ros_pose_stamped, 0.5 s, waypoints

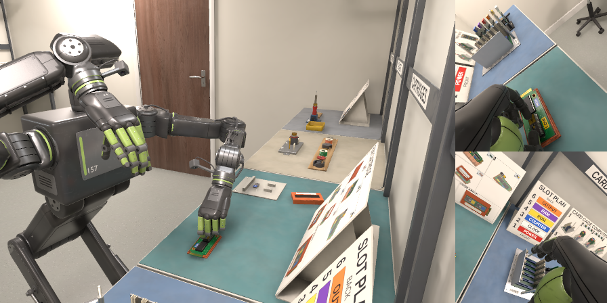R 401 -169 307, 0 0 -100, 100 0 0, 96, tips 15 -12 123, 21 106 124, 4 106 125, -13 107 122, -28 104 102. L 435 66 20, 0 0 -100, -21 98 0, 9, tips 18 -30 107, 18 -64 108, 6 -44 74, -10 -40 66, -21 -39 60. Base. Camera 908 -569 538, -52 79 -33, 84 55 1
right_pose: {position: {x: 0.4009, y: -0.1686, z: 0.3073}, orientation: {x: -0.707, y: -0.707, z: 0.001, w: 0.000}}
right_gripper: {position: 0.0960}
right_thumb: {thumb_x: 0.0149, thumb_y: -0.0120, thumb_z: 0.1231}
right_index: {index_x: 0.0211, index_y: 0.1056, index_z: 0.1242}
right_middle: {middle_x: 0.0039, middle_y: 0.1063, middle_z: 0.1253}
right_ring: {ring_x: -0.0125, ring_y: 0.1067, ring_z: 0.1216}
right_little: {little_x: -0.0282, little_y: 0.1044, little_z: 0.1022}
left_pose: {position: {x: 0.4352, y: 0.0656, z: 0.0195}, orientation: {x: -0.106, y: 0.994, z: 0.000, w: 0.000}}
left_gripper: {position: 0.0087}
left_thumb: {thumb_x: 0.0176, thumb_y: -0.0301, thumb_z: 0.1069}
left_index: {index_x: 0.0177, index_y: -0.0638, index_z: 0.1083}
left_middle: {middle_x: 0.0061, middle_y: -0.0437, middle_z: 0.0741}
left_ring: {ring_x: -0.0100, ring_y: -0.0399, ring_z: 0.0660}
left_little: {little_x: -0.0215, little_y: -0.0388, little_z: 0.0597}
base: {forward: 0.0000, left: 0.0000, turn_left: 0.000}

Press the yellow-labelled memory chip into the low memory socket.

right_pose: {position: {x: 0.4010, y: -0.1692, z: 0.3071}, orientation: {x: -0.707, y: -0.707, z: 0.000, w: 0.000}}
left_pose: {position: {x: 0.4351, y: 0.0655, z: 0.0196}, orientation: {x: -0.104, y: 0.995, z: 0.000, w: 0.000}}
left_gripper: {position: 0.0053}
left_thumb: {thumb_x: 0.0178, thumb_y: -0.0325, thumb_z: 0.1067}
left_index: {index_x: 0.0179, index_y: -0.0619, index_z: 0.1081}
left_middle: {middle_x: 0.0061, middle_y: -0.0437, middle_z: 0.0742}
left_ring: {ring_x: -0.0100, ring_y: -0.0409, ring_z: 0.0660}
left_little: {little_x: -0.0213, little_y: -0.0388, little_z: 0.0597}
base: {forward: -0.0005, left: -0.0002, turn_left: 0.000}
